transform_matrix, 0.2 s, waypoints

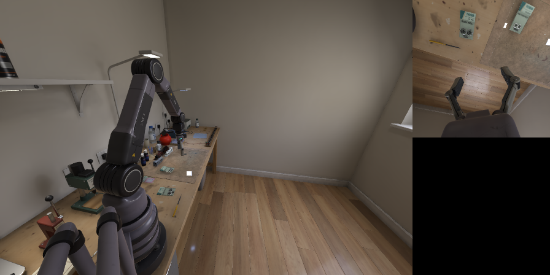R 297 259 235, 0 0 -100, 19 98 0, 76. Camera 31 -422 605, 51 78 -37, 84 -55 0
matrix: -0.982 0.187 0.003 0.297 0.187 0.982 -0.001 0.259 -0.003 -0.001 -1.000 0.235; gripper: 0.076

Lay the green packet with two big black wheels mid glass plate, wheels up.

matrix: -0.947 0.322 0.003 0.258 0.322 0.947 -0.002 0.253 -0.003 -0.001 -1.000 0.198
